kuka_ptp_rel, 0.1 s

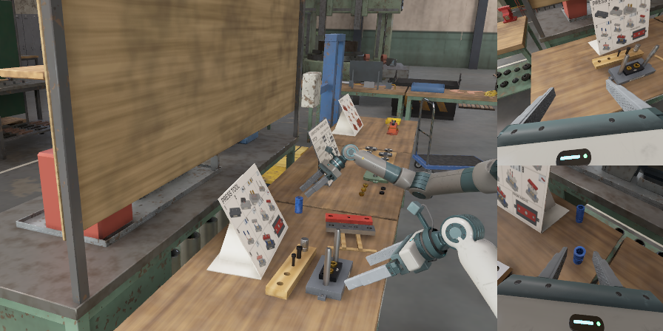R joints 45 50 -17 77 -110 69 -22, 788 -517 100, 69 28 -67, 38 -93 0, 63. L joints 29 63 2 129 -107 82 18, 583 380 234, 72 -30 -63, -39 -92 0, 128. Torso joints 638. Base. Camera 665 1400 798, 19 -94 -29, -98 -20 2

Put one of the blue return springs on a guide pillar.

R: PTP_REL {A1 0.04, A2 -0.85, A3 -0.43, A4 -1.24, A5 -0.39, A6 -0.90, A7 -0.75}
